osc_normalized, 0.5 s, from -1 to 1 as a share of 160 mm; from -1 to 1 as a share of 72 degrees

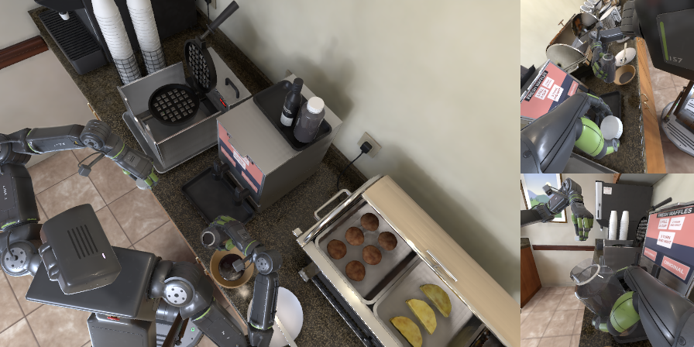R 220 -276 199, -4 67 -74, 86 40 31, 57, tips 17 10 124, 22 80 125, 4 83 125, -13 85 122, -28 82 109. L 334 -14 289, 0 0 -100, 21 98 0, 40, tips 15 -18 124, 24 -73 125, 7 -73 125, -10 -42 57, -22 -41 52. Camera -59 -375 1285, 45 -1 -90, 15 -98 9

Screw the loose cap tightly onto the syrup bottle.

[0.404, 0.559, 0.057, 0.238, 0.169, -0.003, 0.13, 0.000, 0.000, 0.000, 0.000, 0.000, 0.000, 0.000, 0.000, 0.000, 0.000, 0.000, 0.000, 0.000, 0.000, 0.000, 0.004, 0.001, -0.001, 0.000, 0.000, 0.000, 0.48, 0.000, 0.000, 0.000, 0.000, 0.000, 0.000, 0.000, 0.000, 0.000, 0.000, 0.000, 0.000, 0.000, 0.000, 0.000]
